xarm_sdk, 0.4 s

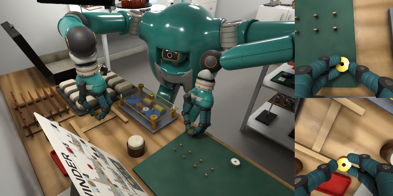R 602 -85 906, -1 1 -100, -14 99 1, 13, tips 0 -18 145, 12 13 146, -12 12 146. L 456 192 828, 36 -4 -93, -47 -87 -14, 11, tips 0 15 145, 12 -13 147, -12 -14 147. Base. Camera 953 273 1291, -73 -37 -57, -45 89 -1
right.set_servo_cartesian([602.0, -84.8, 905.7, 179.4, -0.6, -172.1])
right.set_gripper_position(88)
right.move_thumb(0.0, -17.6, 144.9)
right.move_index(11.5, 13.2, 146.1)
right.move_middle(-11.5, 11.9, 146.3)
left.set_servo_cartesian([456.4, 192.0, 828.4, -171.3, -19.7, -31.4])
left.set_gripper_position(75)
left.move_thumb(0.0, 15.1, 145.0)
left.move_index(11.5, -12.7, 146.8)
left.move_middle(-11.5, -13.7, 146.5)
base.move(0.0, 0.0, 0.0)

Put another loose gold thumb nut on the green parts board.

right.set_servo_cartesian([629.9, -79.8, 860.6, 180.0, -0.7, -223.0])
right.set_gripper_position(2)
right.move_thumb(0.0, 1.7, 136.7)
right.move_index(11.5, -4.6, 138.1)
right.move_middle(-11.5, -2.8, 139.6)
left.set_servo_cartesian([456.4, 192.1, 826.4, -171.3, -19.7, -31.4])
left.set_gripper_position(0)
left.move_thumb(0.0, 4.6, 140.5)
left.move_index(11.5, -6.3, 144.1)
left.move_middle(-11.5, -1.2, 141.5)
base.move(0.1, 0.0, 0.0)
